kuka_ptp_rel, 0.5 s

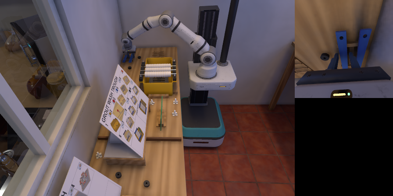R joints 103 45 77 -24 57 93, -161 -622 28, -35 2 -94, -5 -100 0, 34. Torso joints 360. Base. Camera 1406 -283 964, -73 -11 -67, -8 99 -8

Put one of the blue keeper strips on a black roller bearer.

PTP_REL {A1 -0.01, A2 -0.66, A3 -0.15, A4 0.21, A5 0.73, A6 -0.39}
GRIP(0.0)
